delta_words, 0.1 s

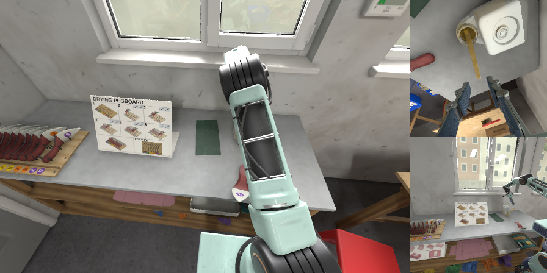R 256 536 626, 47 87 -16, 34 -1 94, 40. Base. Head 6 49. Camera 762, 0 75 66, 100 0 0

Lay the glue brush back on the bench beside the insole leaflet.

R right 0 tipaway 0 B500496500 E499500
